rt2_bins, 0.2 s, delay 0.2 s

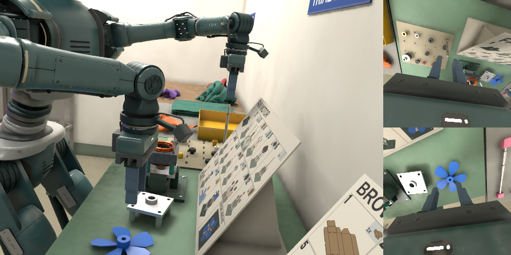R 361 -300 125, 1 1 -100, 1 -100 -1, 43. L 504 182 254, 0 -1 -100, 11 -99 1, 26. Base. Camera 520 -864 421, -12 96 -27, 98 15 11

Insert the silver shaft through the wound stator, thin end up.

0 128 128 128 128 128 128 155 128 128 106 128 128 128 196 128 128 128
